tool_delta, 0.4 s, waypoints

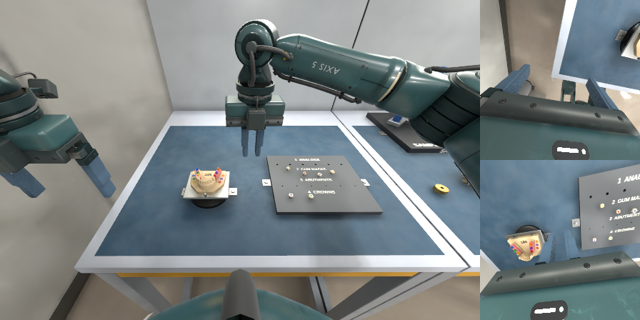R 26 253 337, -1 100 -2, 100 1 6, 18. L -276 226 197, 0 100 0, 100 0 0, 110. Base. Head 0 40. Camera 350, 0 64 77, 100 0 0

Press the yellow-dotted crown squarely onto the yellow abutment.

R522597538499501463500 L500500500 B500500500
